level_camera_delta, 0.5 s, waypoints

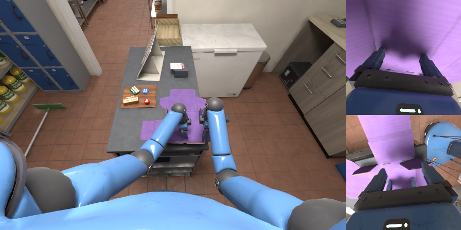R 186 741 400, -1 100 2, -2 2 -100, 94. L 84 820 431, 24 97 -1, 4 0 100, 94. Base. Camera 837, 0 83 55, 100 0 0

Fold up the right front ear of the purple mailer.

R502501563503500500499 L499517498499500500501 B500500500
